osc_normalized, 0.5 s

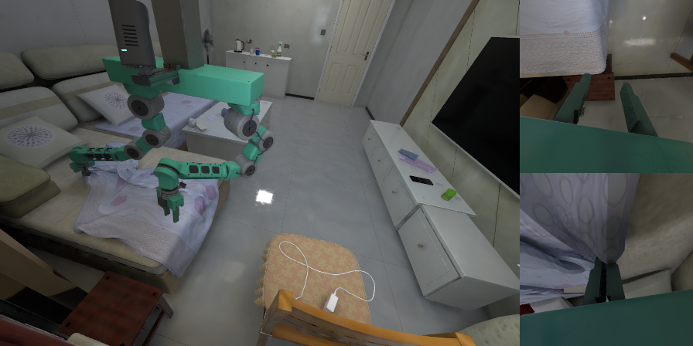R 68 -850 448, -15 -54 -83, 96 -27 0, 4. L 310 33 637, 17 -6 -98, 32 95 0, 50. Base. Camera 715 488 1334, -76 -16 -63, -27 96 9

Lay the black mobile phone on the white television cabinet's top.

[0.378, -0.222, 0.012, -0.065, 0.003, 0.384, 0.99, 0.000, 0.000, 0.000, 0.000, 0.000, 0.000, 0.03, 0.000, 0.000, 0.000]
